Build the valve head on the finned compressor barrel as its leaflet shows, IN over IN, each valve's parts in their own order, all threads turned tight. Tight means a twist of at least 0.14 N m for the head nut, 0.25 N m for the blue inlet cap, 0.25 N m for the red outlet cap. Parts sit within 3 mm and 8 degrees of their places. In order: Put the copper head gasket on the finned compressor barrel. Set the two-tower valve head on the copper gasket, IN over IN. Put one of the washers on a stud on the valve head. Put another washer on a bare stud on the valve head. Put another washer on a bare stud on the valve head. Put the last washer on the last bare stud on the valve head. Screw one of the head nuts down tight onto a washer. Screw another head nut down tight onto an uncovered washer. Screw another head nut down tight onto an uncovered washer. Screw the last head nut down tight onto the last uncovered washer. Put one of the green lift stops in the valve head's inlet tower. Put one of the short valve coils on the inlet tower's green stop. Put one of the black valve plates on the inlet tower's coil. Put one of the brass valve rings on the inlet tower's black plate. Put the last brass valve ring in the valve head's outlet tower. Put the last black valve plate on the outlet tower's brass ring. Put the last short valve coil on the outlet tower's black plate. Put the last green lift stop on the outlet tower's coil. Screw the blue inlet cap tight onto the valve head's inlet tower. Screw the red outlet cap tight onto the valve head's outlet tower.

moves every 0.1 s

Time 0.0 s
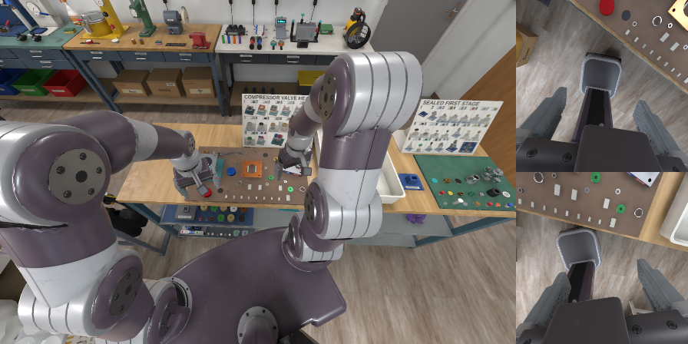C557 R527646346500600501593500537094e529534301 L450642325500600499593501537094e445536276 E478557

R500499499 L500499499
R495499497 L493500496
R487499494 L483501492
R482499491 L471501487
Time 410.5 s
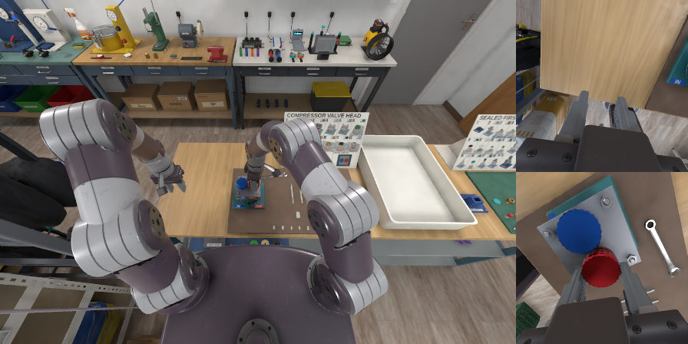C555 R495680362499600500538500593049e517571320 L418664345500600501600500503038e434550306 E500555

R498499496500547500500
R498499497500544500500
R499499498500526500500
R500499499500509500500
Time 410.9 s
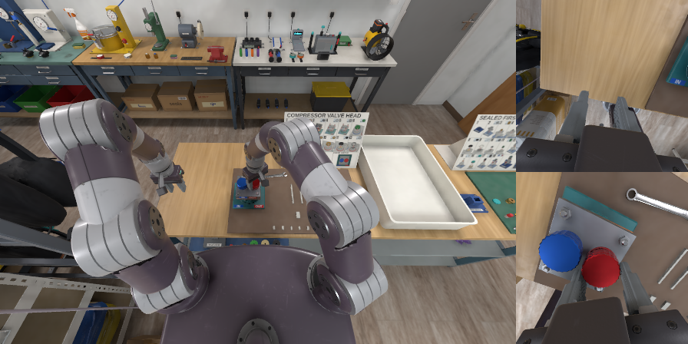C555 R494680361499600500583500556049e516570320 L418664345500600501600500503038e434550306 E500555

hold
hold
R501499499500494500510
R502499500500486500505
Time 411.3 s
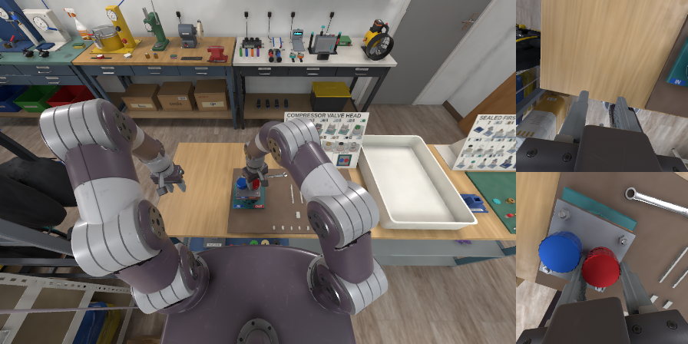C555 R494680361499600500583500555049e516570320 L418664345500600501600500503038e434550306 E500555

R502499501500472500500
R503499502500459500500
R503499502500454500500
R502500502500452500500
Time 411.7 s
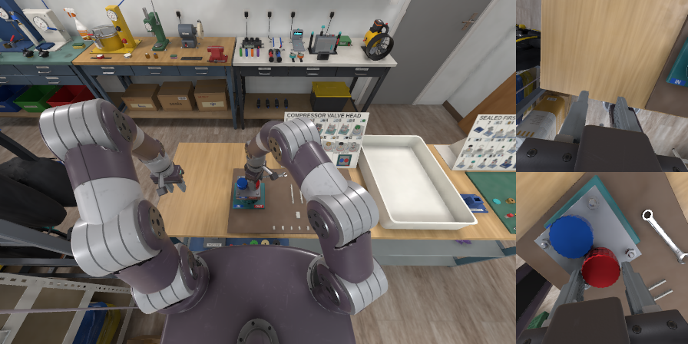C555 R495680362500600500539500592054e517571320 L418664345500600501600500503038e434550306 E500555

R502499502500453500500
R501499503500453500500
R500499503500453501500
R500499502500453501500
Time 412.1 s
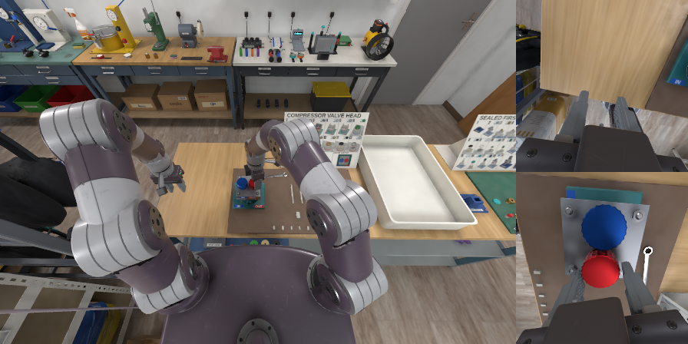C555 R495680364500600499468500595054e517572321 L418664345500600501600500503038e434550306 E500555

R500499502500454500500
R499499502500457500500
R499499501500473501500
hold
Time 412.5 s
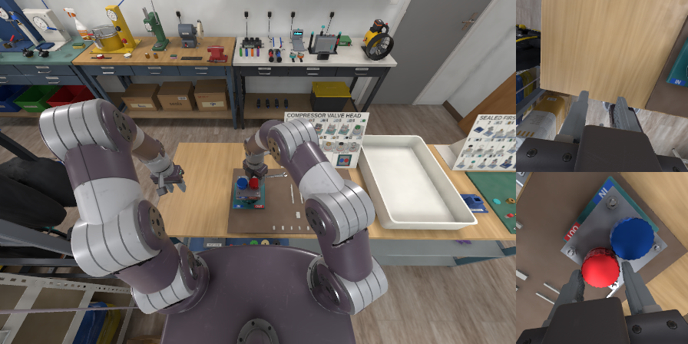C555 R494680365500600499421501561054e516573322 L418664345500600501600500503038e434550305 E500555

R501499499501499500500
hold
hold
R502500498500506500487
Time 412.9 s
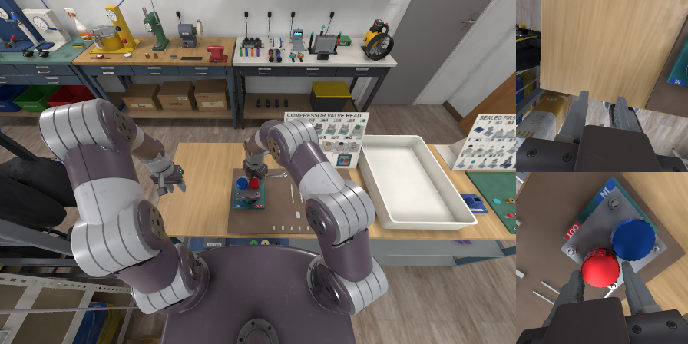C555 R494680365500600500420500560054e516572322 L418664345500600501600500503038e434550306 E500555

R502500498500514500500
R502499497500528500500
R503499496500541500500
R503499496500546500491
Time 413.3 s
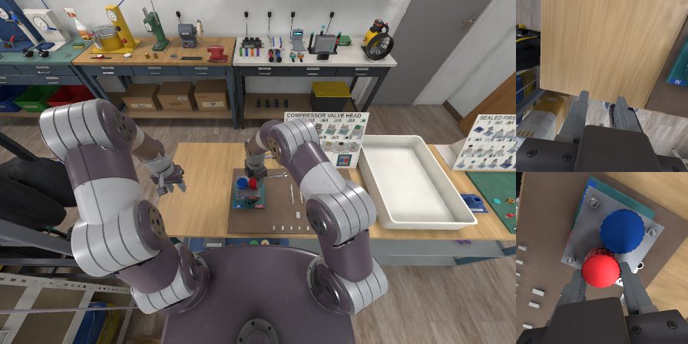C555 R495680364500600500443500582049e516572321 L418664345500600501600500503038e434550305 E500555

R502499495500547500500
R501499495500548500500
R501499495500547499500
R500499495500547499500
